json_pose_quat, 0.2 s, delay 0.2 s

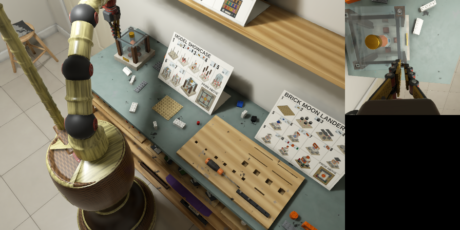R 518 574 188, 0 0 -100, -96 -29 0, 8. Base. Camera -65 -753 1298, 35 47 -81, 79 -61 -1
{"arm": {"position": [0.518, 0.574, 0.188], "rotation": [0.001, 0.803, -0.597, -0.002], "gripper": 0.008}, "base": [0.000, 0.000, 0.000]}

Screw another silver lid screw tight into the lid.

{"arm": {"position": [0.523, 0.574, 0.187], "rotation": [0.002, 0.516, -0.856, 0.001], "gripper": 0.023}}
